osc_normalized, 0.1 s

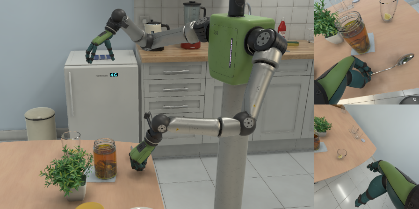R 576 -327 368, 0 0 -100, 100 5 0, 96, tips 15 -12 123, 21 106 124, 4 106 125, -13 107 122, -28 104 102. L 596 134 25, -28 -22 -93, -96 14 25, 0, tips 15 -41 124, 28 -51 124, 6 -52 125, -10 -43 56, -22 -42 51. Camera 1178 1304 771, -46 -82 -34, -88 48 1

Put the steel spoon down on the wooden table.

[0.000, 0.000, 0.000, 0.000, 0.000, 0.000, -1.00, 0.000, 0.000, 0.000, 0.000, 0.000, 0.000, 0.000, 0.000, 0.000, 0.000, 0.000, 0.000, 0.000, 0.000, 0.000, 0.002, -0.001, -0.011, 0.000, 0.000, 0.000, 1.00, 0.000, 0.000, 0.000, 0.000, 0.000, 0.000, 0.000, 0.000, 0.000, 0.000, 0.000, 0.000, 0.000, 0.000, 0.000]
